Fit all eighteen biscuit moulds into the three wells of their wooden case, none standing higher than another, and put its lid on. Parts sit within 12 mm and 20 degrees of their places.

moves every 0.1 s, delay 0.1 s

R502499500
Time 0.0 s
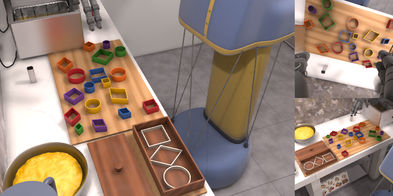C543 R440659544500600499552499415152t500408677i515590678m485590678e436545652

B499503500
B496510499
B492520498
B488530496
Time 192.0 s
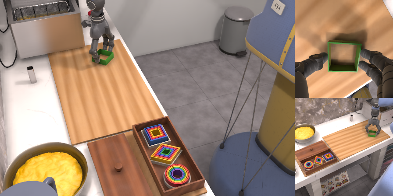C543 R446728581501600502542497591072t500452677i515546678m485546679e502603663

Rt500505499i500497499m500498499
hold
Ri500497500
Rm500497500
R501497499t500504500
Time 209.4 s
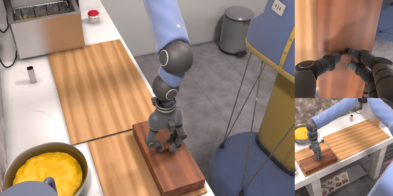C543 R513718431504600503593495536013t500483676i515519678m485517678e498590529

Rt500517493i500485495m500487495
Rt500506498i500495499m500495499
Rt500499500i500501500m500501500
Rt500498500i500502500m500502500
Rt500497500i500503500m500503500
Rt500496500i500504500m500504500
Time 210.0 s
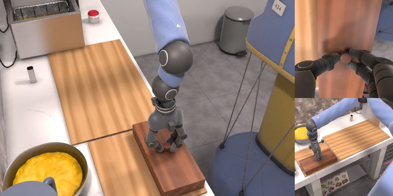C543 R514718431504600504593495535018t500480677i515521679m485519678e498590529

Rt500491500i500508500m500509500
hold
R502499500t500495500i500503500m500505500
hold
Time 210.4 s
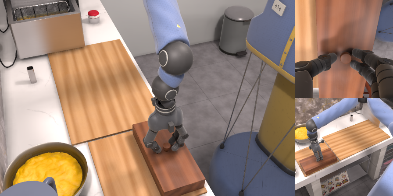C543 R514718431504600504593495535034t500472677i515529679m485527678e498590529

R501498500
R501494500
R501488500
R501478500
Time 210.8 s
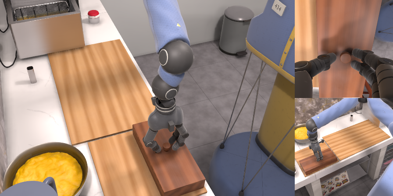C543 R514717431504600504593495535035t500471677i515528679m485528678e498590529

R500469502
R497462510e502476514
R494460520
R491465528
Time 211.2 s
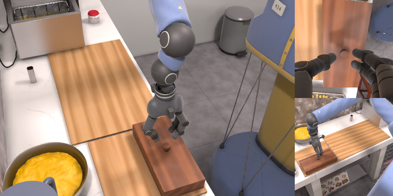C543 R512704434504600503593495535035t500471677i515528679m485528678e499582533

R489472532
R490479527
R492484521
R496489513
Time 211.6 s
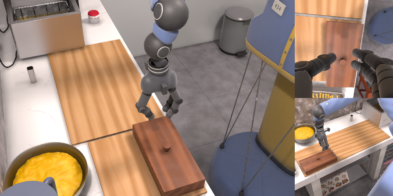C543 R508693446504600503593495536035t500471677i515528679m485528678e497574547

R498493508
R501497504
hold
hold
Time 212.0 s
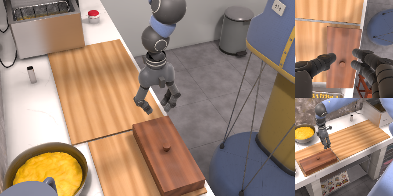C543 R507691450504600503593495536035t500471677i515528679m485528678e496572551

hold
hold
hold
hold
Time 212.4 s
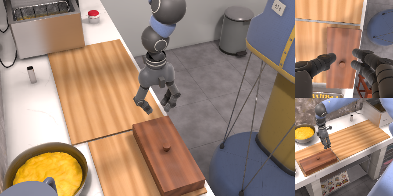C543 R507691450504600504593495535035t500471677i515528679m485528678e496572551

hold
hold
hold
hold
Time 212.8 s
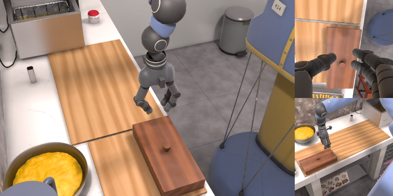C543 R507691450504600504593495535035t500471677i515528679m485528678e496572551

done
